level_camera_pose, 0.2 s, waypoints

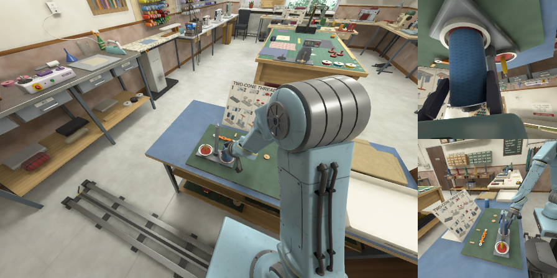R 78 564 427, -37 79 50, -80 0 -60, 64. Base. Head 23 48. Camera 676, 0 74 67, 100 0 0
R519641357463579550420500440064 B500500500 E500500

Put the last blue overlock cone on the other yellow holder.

R520640356463579550420501440064
